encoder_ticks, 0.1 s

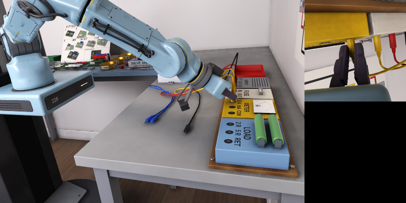R joints 36 71 46 82 -22 4 -41, 778 -43 61, 67 38 -63, -50 87 -1, 10. Torso joints 540. Base. Camera 814 -680 296, -35 87 -35, 94 33 -12
2462,2853,2575,2980,1803,2091,1583,10,540,0,0,2048

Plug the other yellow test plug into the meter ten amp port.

2456,2850,2567,2976,1804,2099,1585,0,540,0,0,2048
